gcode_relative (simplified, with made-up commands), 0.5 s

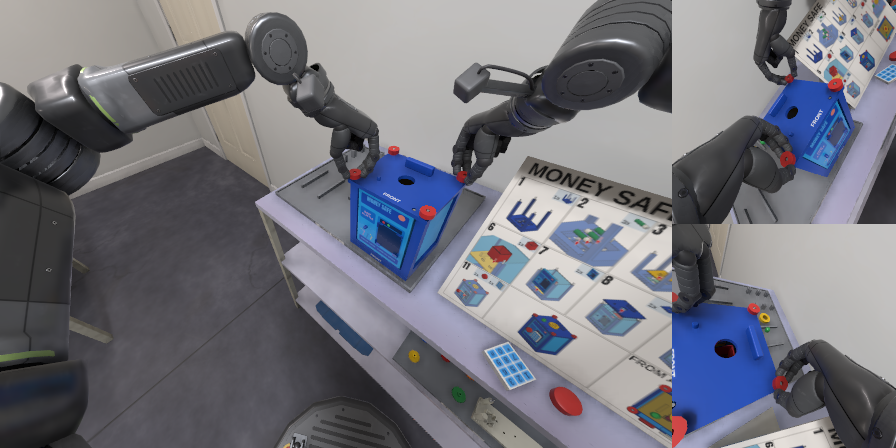R 544 -138 223, -1 -1 -100, 99 16 -2, 15, tips 13 32 123, 24 61 124, 5 62 124, -10 41 57, -21 40 52. L 526 64 220, -1 -1 -100, -49 87 -1, 16, tips 15 -31 124, 24 -62 124, 6 -62 125, -9 -41 57, -22 -41 52. Base. Head 12 38. Camera 157 17 469, 66 16 -73, 20 -98 -3

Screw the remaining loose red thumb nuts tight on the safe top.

T1 G91 G1 X0.1 Y-0.4 Z-0.1 A0.3 B-1.3 C-56.9 S0.9
T1 M100 (thumb) -1.2 -11.6 6.3
T1 M100 (index) 0.7 5.0 2.4
T1 M100 (middle) 0.5 5.3 3.0
T1 M100 (ring) 0.2 1.8 -1.5
T1 M100 (little) -0.5 1.0 -1.0
T2 G91 G1 X0.3 Y0.2 Z-0.3 A-0.1 B-0.8 C-56.8 S0.3
T2 M100 (thumb) 0.2 -4.7 -1.8
T2 M100 (index) -0.4 4.4 -1.4
T2 M100 (middle) 0.0 4.2 -2.2
T2 M100 (ring) -1.0 -1.8 -1.5
